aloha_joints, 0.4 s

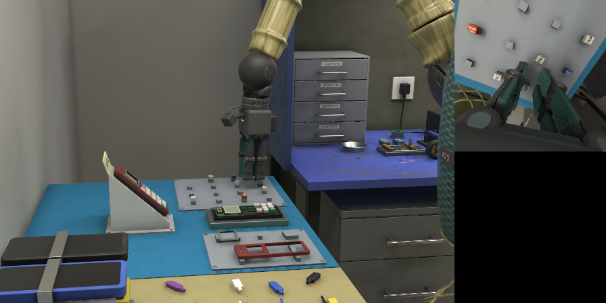R joints 155 18 4 133 -44 -26 27, 543 -260 41, 4 1 -100, 16 -99 0, 21. Torso joints 525. Camera 753 1124 440, -11 -96 -25, -99 11 0
[2.708, 0.313, 0.069, 2.326, -0.760, -0.450, 0.464, 0.19, 0.525]

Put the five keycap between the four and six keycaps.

[2.677, 0.307, 0.079, 2.310, -0.748, -0.472, 0.462, 0.19, 0.525]
